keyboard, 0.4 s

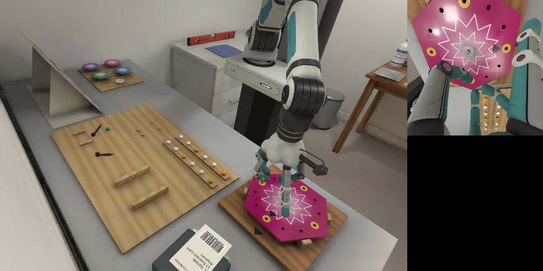R 227 477 457, 0 100 0, -95 0 30, 24, tips 0 -20 133, 110 -36 132, 12 16 133, -12 16 133, -113 -36 129. Base. Camera 1378, 5 60 80, 100 -8 0

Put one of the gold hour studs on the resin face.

> a20 f7 w16 e4 index -1 0 1
